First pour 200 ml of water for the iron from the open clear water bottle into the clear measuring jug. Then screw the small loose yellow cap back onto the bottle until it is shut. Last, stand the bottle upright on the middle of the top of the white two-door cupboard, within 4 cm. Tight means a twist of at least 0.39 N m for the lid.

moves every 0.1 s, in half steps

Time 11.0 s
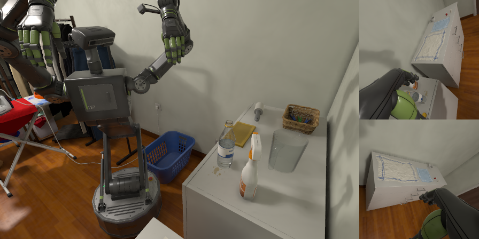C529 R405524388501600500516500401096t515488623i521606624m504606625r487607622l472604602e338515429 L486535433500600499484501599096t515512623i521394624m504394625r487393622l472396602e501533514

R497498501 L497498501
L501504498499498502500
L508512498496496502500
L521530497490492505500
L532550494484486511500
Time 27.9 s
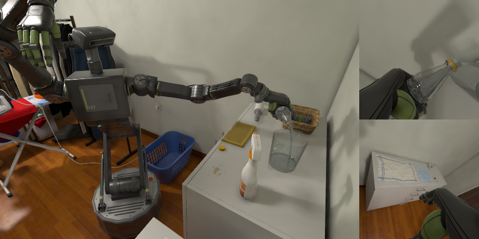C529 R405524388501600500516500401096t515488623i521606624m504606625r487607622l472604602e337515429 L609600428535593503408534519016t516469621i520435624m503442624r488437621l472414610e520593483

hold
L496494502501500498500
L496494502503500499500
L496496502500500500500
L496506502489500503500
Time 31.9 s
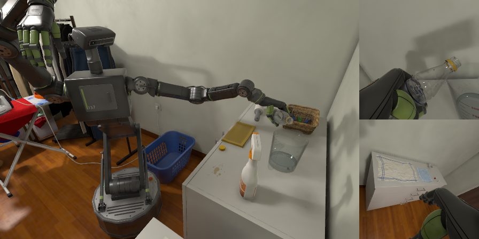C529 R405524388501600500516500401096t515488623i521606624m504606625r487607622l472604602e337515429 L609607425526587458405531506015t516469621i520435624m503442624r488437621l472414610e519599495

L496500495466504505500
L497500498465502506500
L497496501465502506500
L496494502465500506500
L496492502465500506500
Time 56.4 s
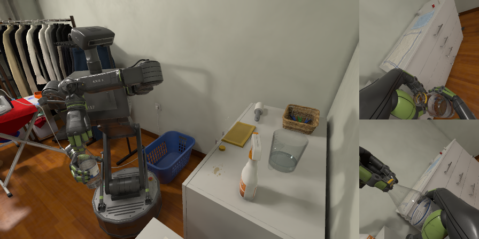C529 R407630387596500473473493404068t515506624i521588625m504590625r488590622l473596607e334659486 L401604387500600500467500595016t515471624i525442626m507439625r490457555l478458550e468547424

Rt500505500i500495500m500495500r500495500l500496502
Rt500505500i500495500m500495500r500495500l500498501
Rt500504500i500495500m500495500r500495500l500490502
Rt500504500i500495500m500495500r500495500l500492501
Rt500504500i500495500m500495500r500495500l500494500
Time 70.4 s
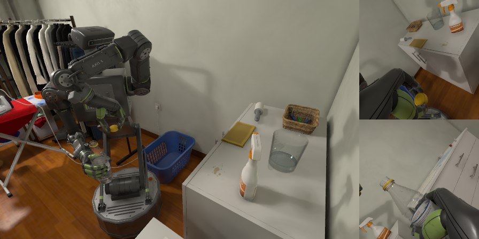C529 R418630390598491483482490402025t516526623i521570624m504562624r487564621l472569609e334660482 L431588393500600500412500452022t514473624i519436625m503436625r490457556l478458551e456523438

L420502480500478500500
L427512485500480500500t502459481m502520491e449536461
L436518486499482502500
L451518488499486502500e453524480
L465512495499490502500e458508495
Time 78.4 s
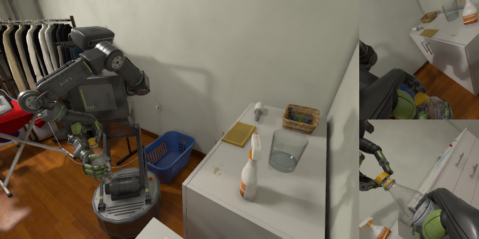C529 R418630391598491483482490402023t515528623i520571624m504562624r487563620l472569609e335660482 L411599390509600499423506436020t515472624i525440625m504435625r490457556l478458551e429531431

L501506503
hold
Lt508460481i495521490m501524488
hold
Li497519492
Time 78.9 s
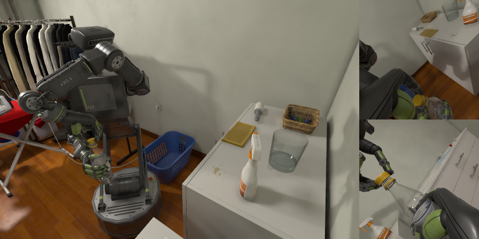C529 R418630391598491483482490402023t515528622i520570624m504561624r487563621l472569609e334659482 L411599390509600499423506436021t512474624i517441624m504436625r490457556l478458551e429531431

Lt509458481i503515495m501522489
L502500501501500506500
L503500499502500508500t506458481i500518493
L506500499501500510500i498519492m500521490e526504493
L507502497501500510500
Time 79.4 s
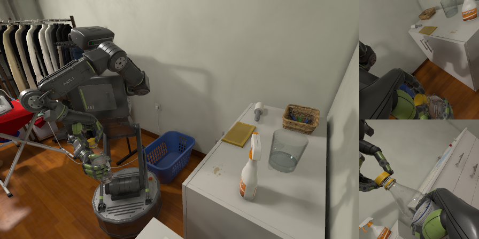C529 R418630391598491483482491402023t515528622i520571624m504561624r487563620l472569609e335660482 L412599389503600500423503436020t515474624i522440625m506435625r490457556l478458551e432531430

L507504497500500507500
Rr500500499l500497499 L504504498501500506500e517508492
L501504498
Ri501484497r500499499 L501506498499500502500
Rr501496499l501497500
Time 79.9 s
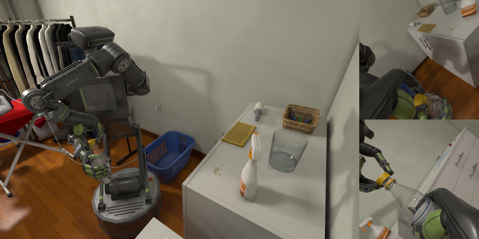C529 R418630390598491483482491402022t515529622i520571624m504561624r487563620l471568608e335660482 L412600388500600500423500436020t515473624i523441625m507435625r490457556l478458551e436532429

L502506501
L501508503
Rt502527490r500499500 Lt504461483i498517493m498520490
L499504502t504460482
Lt504458480i497518492m499522489
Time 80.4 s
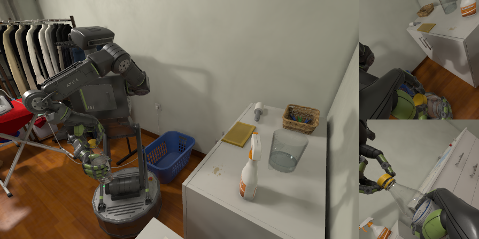C529 R418630391598491483482491402022t515529622i521571624m504561624r487562620l472569609e335660482 L412601389500600500423500436020t515473624i523441625m506435625r490457556l478458551e436533429

hold
Lt505458481m498521490
L499500502500508500500i498517493m496520491
L497502501502544501500t509459481i499514494m497521490e525506494
L496502500502582501500m498523489e555518485
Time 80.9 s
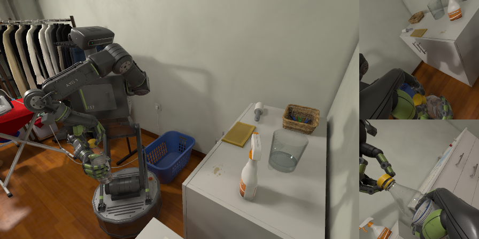C529 R418630391598490483482490402021t515529622i521571624m504561624r487563620l472569609e334660482 L412601388500600501411501455019t512472624i523443624m510434625r490457556l478458551e438533428

L496502500499600502500e560512491
L496502500499606502500
L494500501500606500500
L493500503500606500500
L493502503500606500500
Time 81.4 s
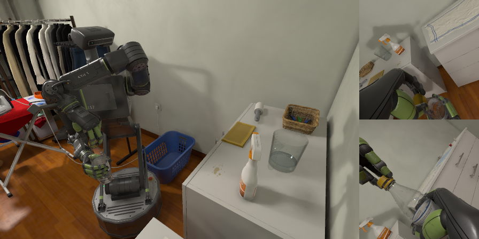C529 R418630391598491483482491402021t515529622i521571624m504561624r487563620l472569609e335660482 L411601388500600500413500548018t516472624i523443624m506435625r490457556l478458551e453532430

L495502504500608500500
L497502505500606500500
L496502507500606500500
L497504508502606501500
L497504508502606501500e596546528
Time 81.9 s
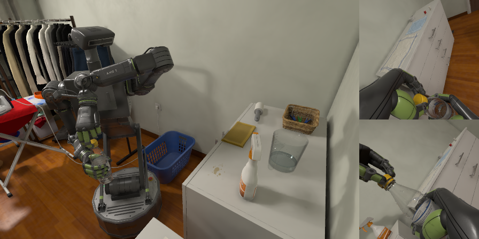C529 R418630391598491483482491402021t515529622i521571624m504561624r487563620l472569609e335660482 L410601389500600501491499600017t518472624i523443624m506435625r490457556l478458551e477537435

Rt503526491m501496499r500499499l502495499 L500504507500604500500e591552529
L500504507500602500500t501461481m499523488
L500504507500596500500
Rm500496498r500497499 L501504506499592502500t501460481m497522490
L502504504499590502500m494520491e530572493
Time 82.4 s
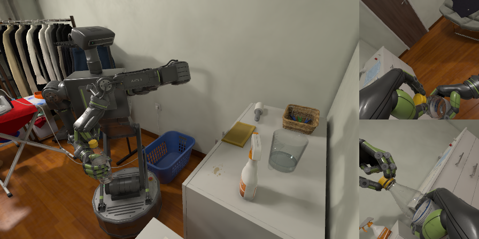C529 R418630391598491483482491402021t516529622i521571624m505560624r487562619l472568608e335660482 L410601391500600500573500569017t515471624i523444624m506434625r490457556l478458551e495552440

L502504504500592500500t504460481m497523489e513596472
Rr500499500 L502506504502594501500t503462482i497511496m501526487e492608457
L503506502502600501500m498525487
L503504499502590501500t503462482i498509497m496526487
Rt500526491i500482496r500501500 L500502500502554501500t500465482i500507497m499528485
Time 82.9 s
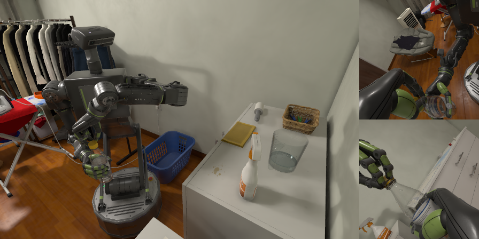C529 R418629390598490483482491402021t517530622i521572624m504560624r487561620l473566608e335659482 L411601391500600500600500494000t520454619i521446624m505450618r490457556l478458551e492572431

Rt499527490i500482496r501503501l501498500 Lt500470484i499513494m500520492
L501498503t502479488i497521491m500504501
Rt500525491r500500501l499501500 Lm500503501
Rr500498500 Lt503480488i495522490m500505499
L499496497t502482490i494519491m500504499
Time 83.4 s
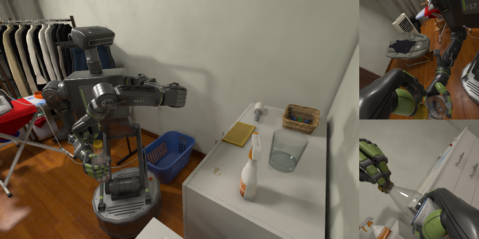C529 R419630391598491483482491402021t516530622i521572624m504560624r488563621l473567608e335659482 L411601391500600500600500490000t517448618i525447625m505457618r490457556l478458551e491573430

Rr500503501l500498500 L498492499t500498499i497506497m500491504r500501502l500500501
L497484501t499526507i499484501m501472507r500502506l501502505
L494472501t499543508i499470501m500463507r500504507l501503506
L492464502498496499500t498541507i499474501m500473505r500502507l501502506
Rr500499499l500499500 L497462501498486499500t498532501i499485500m501485501
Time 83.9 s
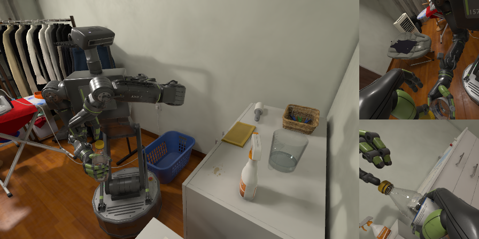C529 R419630391598492483482490402020t516531622i521571624m504560624r488566622l472566608e335659482 L410595391500600500600500493043t516479625i524420626m505422626r490460564l479461558e490571429

L502466501500470500500t498525499r500500502
Rt502527490i499481496m500491497r500495499l501496500 L502480501500446500500t499509499i500498500r500500502l500500501e525468528
R501500503499500497500r500496499 L502492501498428499500t500497500
R502498501497500493500m500494498 L502496504498420499500
R501498498493500489500i500481495r500497500l501496499 L502496501500416500500t500495501
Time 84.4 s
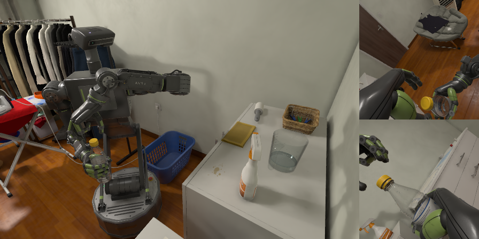C529 R419629391598487483482489402014t516532622i521567624m504554622r488561620l472564608e334660481 L411592391501600500587500549059t515491624i524417626m506417626r490460566l479461560e496562436

R502500497489500484500 L500496500499414502500
R502500497489498484500 L498498499499414502500t500499500e492446516
R502500497492498486500t502529488i499482495r500498500l501497500 L500498500500416500500
R501498498495500490500e479496470 L499498502500416500500
Rr500497499 L501498503498414499500
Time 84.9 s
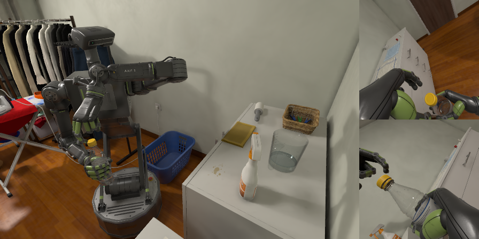C529 R420629390595474485480484403013t516532622i521567624m504553622r488557620l472563608e326660472 L411592391500600500526500597058t515490624i524417626m506417626r490460566l479461560e492549439

R497498501 L502500501498414499500
Rt502529489r500499500l501496499 L500500500500414500500
L500500500500416500500e428458479
Rr500502501 L500500500498416499500
L502500501498422499500
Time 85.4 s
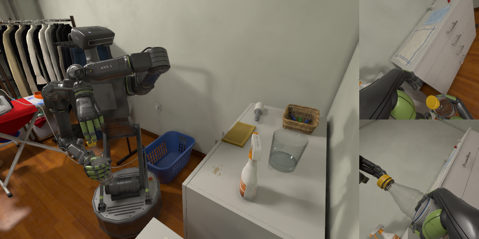C529 R419629390595474485480484403014t516531622i521567624m504553622r488557620l472562608e326659471 L412593391500600500450500586058t515490624i524417626m506417626r490460566l479461560e475537433

L501500503500440500500e445482489
L501498503500462500500e462480500
L501498503500482500500
hold
hold
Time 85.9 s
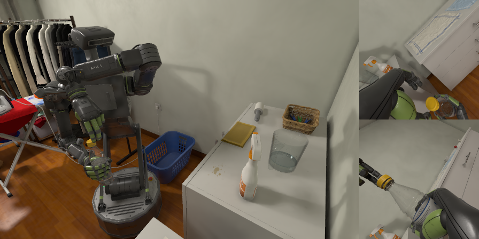C529 R419629390595474485481484403014t516531622i521567624m504553622r488558621l472562608e326659471 L412593391500600500430500571058t515490624i524417626m506417626r490460566l479461560e466534432

hold
hold
hold
L499498502
L497498501
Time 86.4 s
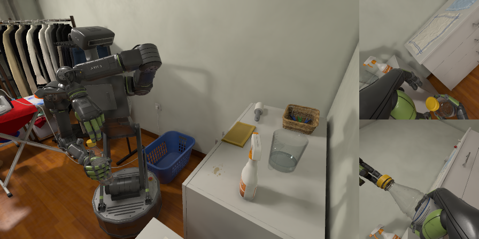C529 R419629390595474485481484403014t516531622i521567624m504553622r488558621l472562608e326659471 L412593391500600500430500572058t515490624i524417626m506417626r490460566l479461560e466534432

hold
hold
hold
R497498505502500504500 L494502506t500495500i500505500m500505500
R493500507506500509500 L489506507
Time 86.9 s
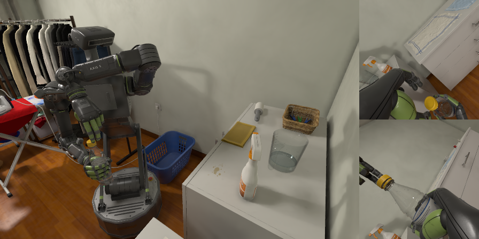C529 R419629390596476485481485403014t516531622i521567624m504553622r488558621l472562608e326660472 L411594391500600500430500572053t515487624i524419626m506420626r490460566l479461560e466534432

R492500509506500509500 L485516509t500495500i500505500m500506500
R493498507506500506500 L485524509t500496500i500505500m500506500
R495498504 L491524506t500496500i500505500m500506500
L498520503t500496500i500505500m500506500
L500512500t500496500i500506500m500506500
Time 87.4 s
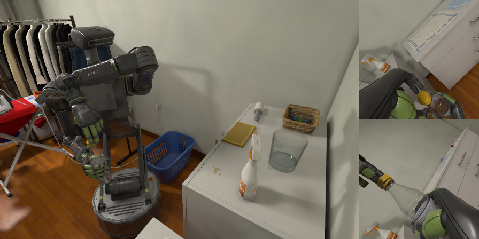C529 R418630391597480484481488402014t516531622i521567624m504553622r488558621l472562608e329660478 L409600392500600500430500572038t515481624i524427626m506429626r490460566l479461560e463536429

Lt500496500i500506500m500506500
Lt500496500i500506500m500506500
Rt501530488m500495497 Lt500496500i500506500m500506500
Lt500496500i500501500m500501499
Lt500495500
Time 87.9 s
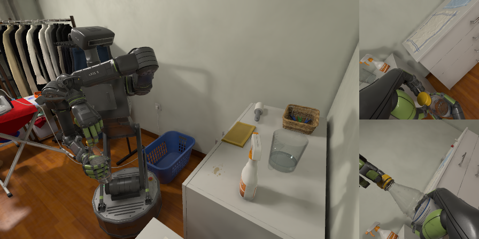C529 R418630391597480484481488403013t516531622i521567624m504553621r488558621l472562608e329660478 L409600392500600500430500572028t515476625i524433626m506434626r490460566l479461560e463536429

Lt500492498i499507498m500506497r500499499
R502498501501500503500 Lt502477493i498516495m500516494r500500497l500499498
Lt504464485i497523492m499522491l501500497
Lt505460482i497524491m499521490r500500497l501499497
Lm499521490r500500497l501499497
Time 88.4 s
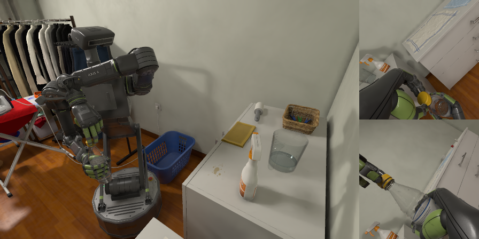C529 R418630391597481484481488403013t516531622i520567624m504553621r488558621l472562608e329660478 L409600392500600500430500572022t514473624i526436625m508437625r490460563l479460556e463536429

Lr500500497
L498498503t507460481m496522489r500500497l500500498
Lr500500497l500500498
R501498503
Lt511461481i493522491m498523488r500499498l500499498
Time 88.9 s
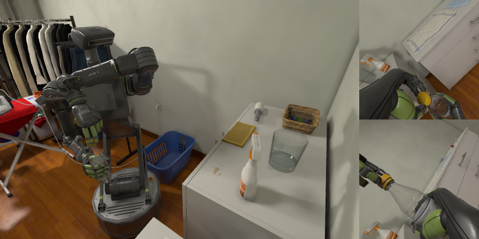C529 R418630391597481484481488403013t516531622i520566624m504553621r488558621l472562608e329660478 L409600392500600500430500572021t512472624i527436625m506436626r490460559l479460553e463536429

hold
hold
Li496524491m498522489r499499499l500499499
hold
L500498500500506500500
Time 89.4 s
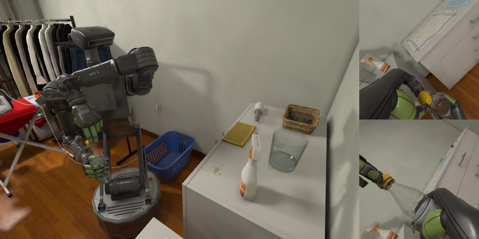C529 R417630391597481484481488402013t516532622i520566624m504553621r488558621l472562608e329660478 L409600392501600500431500572022t518473624i521434626m507438625r490459557l478458551e463536429

L498498499500544500500i499525490m498521489r500499499e537502512
Rt500529489 L498498499501586503500
L500498500501604503500t501461482i498526490m500519490r500498499
L501500498502608501500m502515492e598544529
L498500499500606500500
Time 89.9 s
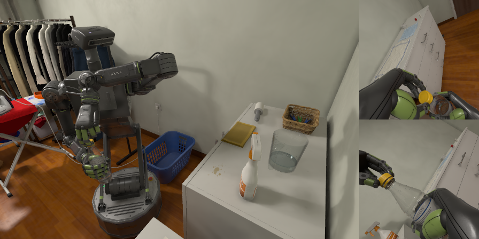C529 R417630391597480484481488402012t515532622i520566624m504552621r488558621l472562608e329660478 L409600391501600501506499600020t520473624i528435626m506441625r490457556l478458551e482543434

L496500500500600500500t500460482
L496498500499564502500
hold
hold
L496498502500502500500t498461482i493526489
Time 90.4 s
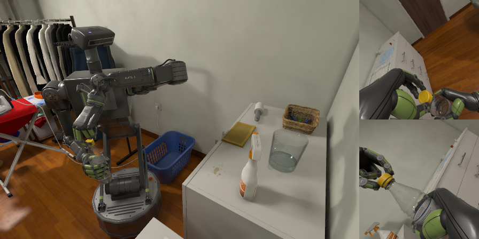C529 R417630391597481483481488403012t515532622i520566624m504552621r488558621l472563608e329659479 L409600391500600500543500590020t521473624i527434626m505441624r490457556l478458551e492551438

hold
hold
L496498502500524500500
L494498501500542500500t497461482m500514493e516518505
L496498500500532500500
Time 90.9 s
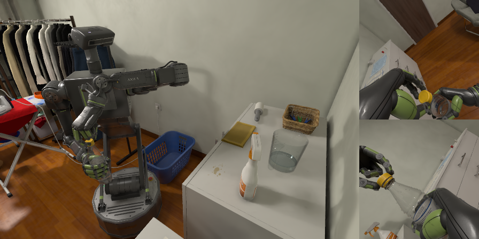C529 R417630391597481483480488403011t515532622i520565623m504552621r488558621l472563608e329659479 L408600391500600500558500581019t522473624i527434626m505443624r490457556l478458551e494553438

Ri500485496m501497499l500496500
L496498502t494460482i493527489m501512494
hold
L498498503502504501500
L496498502502522501500t500462482m499510495
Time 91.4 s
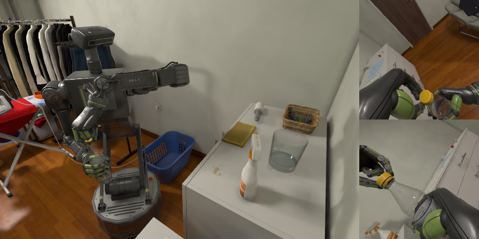C529 R418630391597481484481488403011t514532622i521563623m505552621r488558621l472565609e329659479 L408600391500600500563500577000t510457619i518443623m506448622r490457556l478458551e494554438

L496498502500538500500t507464483i502529488m499511496
Rt503530488i500490498 L498498503500528500500t508478488i502515494m498516492
L500498504m498518491
Lt503509507i504491503m499502502r500503510l501503508
Lt502508506m499503502
